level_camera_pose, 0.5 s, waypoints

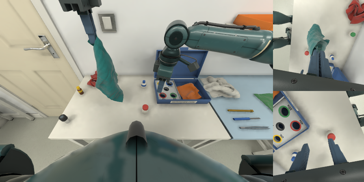R 110 297 299, -2 100 -1, -35 -1 -94, 44. L -137 107 320, 0 100 1, 1 -1 100, 2. Base. Head 0 48. Camera 490, 0 74 67, 100 0 0
R528574325498600499465499406044 L466527330500600501501499600002 B500500500 E500500

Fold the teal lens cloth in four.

R527574325498600499464499407044 L475527331500600501500499600001 B494536500 E499500
